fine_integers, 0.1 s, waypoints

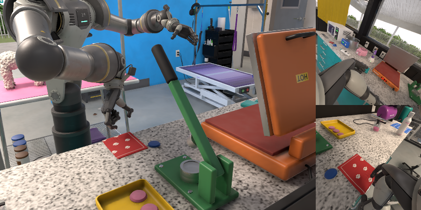R 374 -229 40, 47 8 -88, -45 -83 -32, 32, tips 13 10 91, 13 71 92, 5 37 62, -8 34 56, -17 33 50. L 511 186 259, 10 -88 -46, -98 -15 9, 81, tips 13 10 103, 18 -89 104, 3 -90 105, -11 -90 102, -24 -88 86. Camera 657 -944 390, -22 91 -36, 97 22 -2
37415,-22926,4045,-27448,7872,-6545,3162,1307,953,9081,1252,7053,9168,530,3696,6250,-842,3384,5581,-1749,3288,4990,51074,18599,25940,17051,-13815,9533,8060,1261,1032,10331,1774,-8901,10426,335,-8951,10525,-1056,-9011,10210,-2359,-8789,8573

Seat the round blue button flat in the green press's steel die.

37981,-22690,5401,-28366,6629,-6861,3169,1299,936,9076,1214,6988,9149,530,3692,6181,-847,3389,5596,-1798,3287,5004,51102,18612,25873,17047,-13817,9531,8060,1259,1027,10332,1774,-8898,10428,335,-8947,10526,-1057,-9014,10208,-2359,-8787,8575
